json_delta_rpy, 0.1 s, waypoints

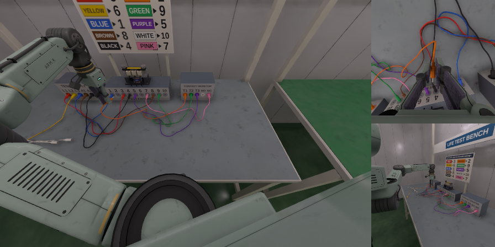R 772 194 135, -1 -1 -100, 61 79 -1, 11. Base. Head -18 52. Camera 227 -23 528, 59 -19 -79, -31 -95 0

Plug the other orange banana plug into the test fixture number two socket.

{"arm": {"position": {"x": 96.7, "y": 2.0, "z": -66.7}, "rotation": {"roll": 0.0, "pitch": -1.0, "yaw": 19.7}, "grip": 0.00}, "base": {"forward": 0.1, "left": 0.3, "turn_left": 0.0}, "head": {"pan": 0.3, "tilt": -0.1}}
